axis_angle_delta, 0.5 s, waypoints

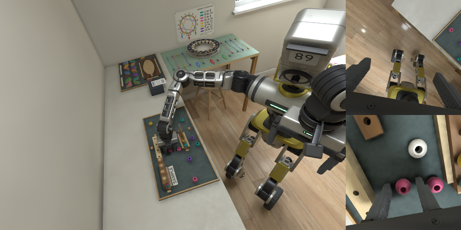R 459 -370 26, 0 0 -100, -85 52 0, 42. L 382 130 467, 0 0 -100, 0 -100 0, 110. Base. Camera 719 132 891, -38 -58 -72, -73 66 -15

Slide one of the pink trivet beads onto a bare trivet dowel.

right position: 0.0 0.0 0.0; rotation: 0.23 -0.95 -0.21 0.1; gripper: 1.6
base: 0.0 0.0 0.0
